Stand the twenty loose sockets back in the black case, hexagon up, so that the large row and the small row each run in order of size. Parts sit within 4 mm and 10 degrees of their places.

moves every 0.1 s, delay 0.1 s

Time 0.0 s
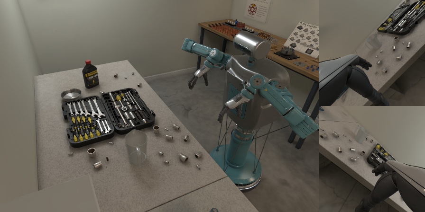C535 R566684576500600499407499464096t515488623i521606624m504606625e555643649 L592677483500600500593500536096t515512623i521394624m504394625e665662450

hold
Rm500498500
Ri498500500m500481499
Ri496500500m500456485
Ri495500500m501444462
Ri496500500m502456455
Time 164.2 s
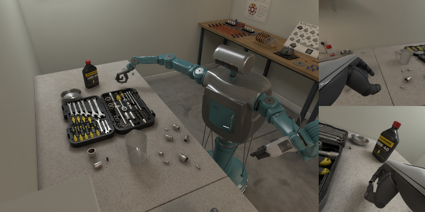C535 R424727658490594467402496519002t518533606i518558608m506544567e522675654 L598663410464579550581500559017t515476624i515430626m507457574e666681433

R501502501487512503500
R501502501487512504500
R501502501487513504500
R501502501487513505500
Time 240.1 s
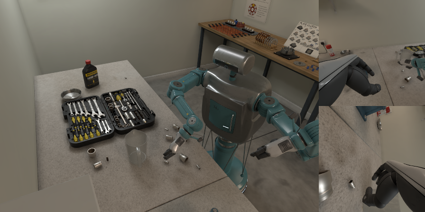C535 R511720457446582520456493411014t518527607i517568608m506544574e525671538 L598663410464579550581500559017t515476624i515430626m507457574e666681433

R501524501501500500500e499525501
R500525501e500526500
R500523500e501524500
R500519500e502521501
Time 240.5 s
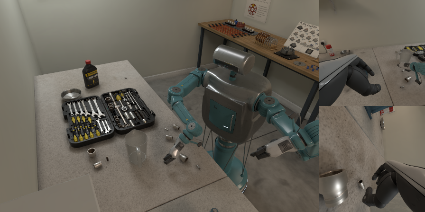C535 R511730457446582521456494411014t518527607i517568608m506544574e525682538 L598663410464579550581500559017t515476624i515430626m507457574e666681433

R500514500
R501511500
R500508500
R500506500e500508501
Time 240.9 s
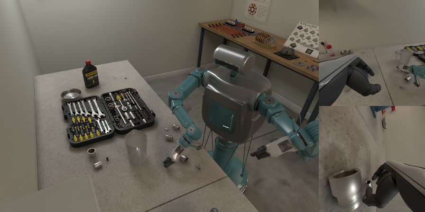C535 R512735457446582521456493410014t518527607i517568608m506544574e526686538 L598663410464579550581500559017t515476624i515430626m507457574e667681433

R500504500e500510501
R500504500e501509501
hold
hold
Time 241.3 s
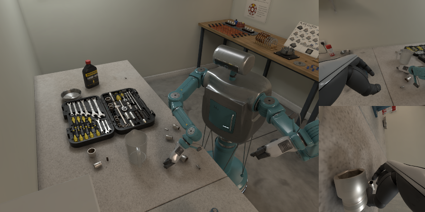C535 R512736457446582521456493411014t517527606i517568608m506544574e526689539 L598663410464579550581500559017t515476624i515430626m507457574e666681433

hold
Rt500503500i500497500
Rt501505500i501495500
Ri501495500
Ri501494500
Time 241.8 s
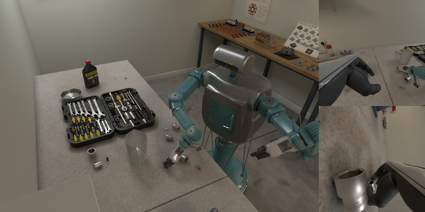C535 R512736457446582521456493411009t517530606i518564608m506543574e526689539 L598663410464579550581500559017t515476624i515430626m507457574e666681433

Ri501495500
Ri500495500
Rt500502500i500494500
Ri500497499
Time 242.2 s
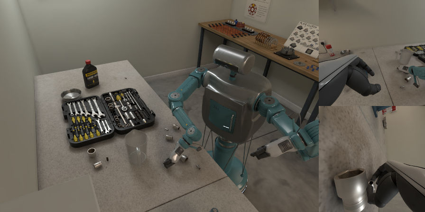C535 R512736457446582521456493411005t517531606i518559609m506543574e526689539 L598663410464579550581500559017t515476624i515430626m507457574e666681433

Rt501501499m500500499
Rt501501499i501498498m500500497
Rt501503499i501496498
Rm500500497
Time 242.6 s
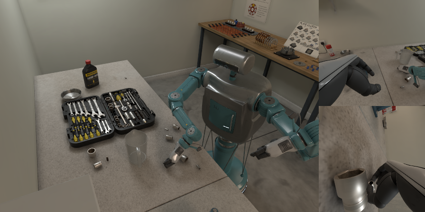C535 R511736457446582521456493411004t517532606i519558608m506544572e526689539 L598663410464579550581500559017t515476624i515430626m507457574e666681433

Rm500500497
hold
Rm500500497
hold
hold
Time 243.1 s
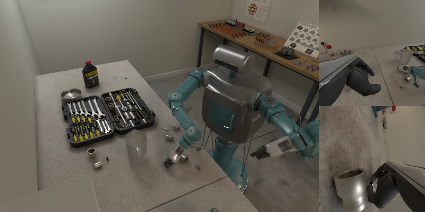C535 R512736457446582520456493411003t517533606i519558608m506544568e526689539 L598663410464579550581500559017t515476624i515430626m507457574e666681433

R500499500
R500497500
R499494500t500501499
R499491501
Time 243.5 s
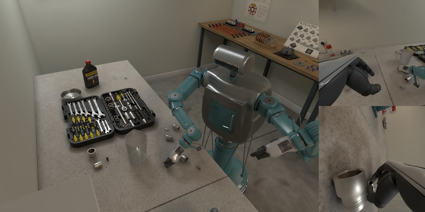C535 R512735457446582521456493411003t518533606i519558608m506544567e526688539 L598663410464579550581500559017t515476624i515430626m507457574e666681433

R499488502
R499483504499501499500
R498477507499502498500
R496473517498503497500
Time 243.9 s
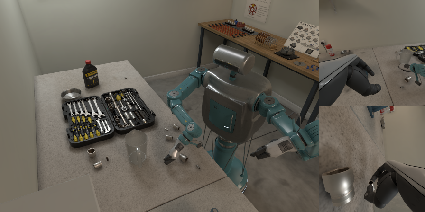C535 R511728459447583520455493411003t518533606i519558608m506544567e524685540 L598663410464579550581500559017t515476624i515430626m507457574e666681433

R494470530497505495500
R492473542496507493500
R491479550495508492500e467493540
R490484553495509491500
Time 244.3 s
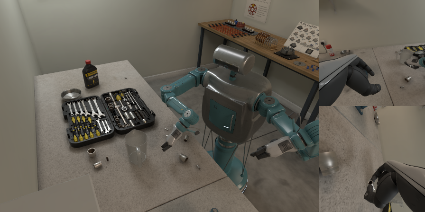C535 R508717475456588519447492416003t518533606i519558608m506544567e511682553 L598663410464579550581500559017t515476624i515430626m507457574e666681433

R489486554495509491500
R489487554495510492500
R488488554495511492500
R486488554494512492500e484498548
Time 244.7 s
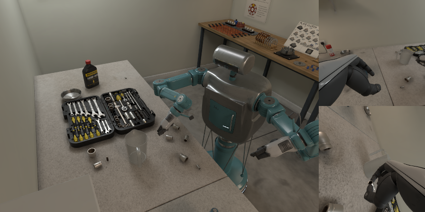C535 R504711497470594516435492424003t518533606i519558608m506544567e501683572 L598663410464579550581500559017t515476624i515430626m507457574e666681433

R484489553494513492500e486489552
R482489553494513492500e491488552
R481489553494514493500e495494554
R480490552494515493500e499497553
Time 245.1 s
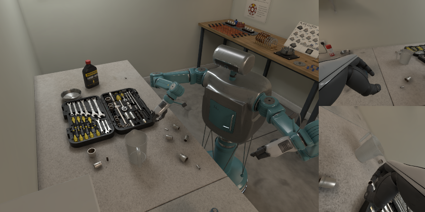C535 R497707519482598511421493438003t518533606i519558608m506544567e497679594 L598663410464579550581500559017t515476624i515430626m507457574e667681433

R478491551494515493500
R476492550493515493500
R474492550493515494500
R474492550492516495500
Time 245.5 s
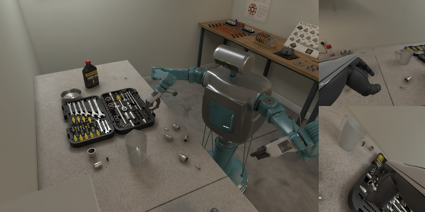C535 R487703540494600504410496458003t518533606i519558608m506544567e499679617 L598663410464579550581500559017t515476624i515430626m507457574e667681433

R473494549492516495500
R472495549491516496500
R471496549491516496500
R470497549490516497500
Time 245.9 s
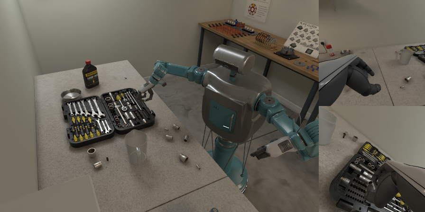C535 R476701560500600492402498480003t518533606i519558608m506544567e509677638 L598663410464579550581500559017t515476624i515430626m507457574e667681433

R470499548489516498500m500500501
R470500549489516499500
R470501549489515500500
R471503548488515500500
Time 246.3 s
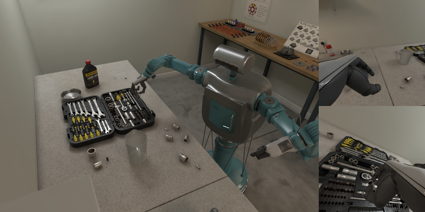C535 R463701580499597476400499502003t518533606i519558608m506544568e522672654 L598663410464579550581500559017t515476624i515430626m507457574e667681433

R471504548488515501500e529492522
R472506549488514502500e527494518
R473508549487513503500e526496516
R474510549487512504500
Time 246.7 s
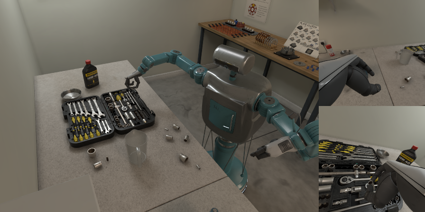C535 R450703599491591459403500522003t518533606i519558608m506544568e533669662 L598663410464579550581500559017t515476624i515430626m507457574e666681433

R475510549487512505500
R476513550487512506500
R477515550487511507500
R479517549487510507500
